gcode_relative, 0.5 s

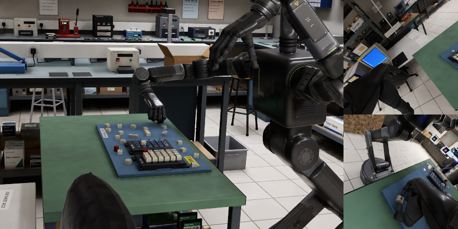R 402 -414 15, 1 1 -100, -43 90 0, 11, tips 17 28 106, 18 66 108, 7 43 75, -10 40 66, -21 39 59. L 419 442 413, 0 0 -100, -100 0 0, 96, tips 15 12 123, 21 -106 124, 4 -106 125, -13 -107 122, -28 -104 102. Base. Camera 909 1575 589, -27 -93 -25, -96 27 4

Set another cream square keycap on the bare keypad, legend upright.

T1 G91 G1 X0.4 Y0.0 Z0.1 A0.0 B0.0 C0.0 S4.2
T1 M100 (thumb) 0.0 5.2 -0.1
T1 M100 (index) 0.1 -5.1 0.0
